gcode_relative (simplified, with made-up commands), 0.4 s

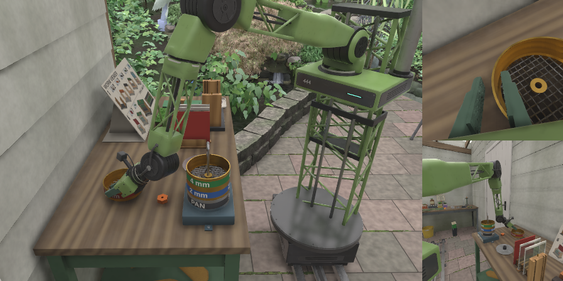R 1015 -230 821, 44 -66 -60, -83 -56 0, 26. Base. Camera 1316 622 1499, -57 -65 -50, -75 66 0

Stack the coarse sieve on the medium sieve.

G91 G1 X2.0 Y-3.0 Z-8.0
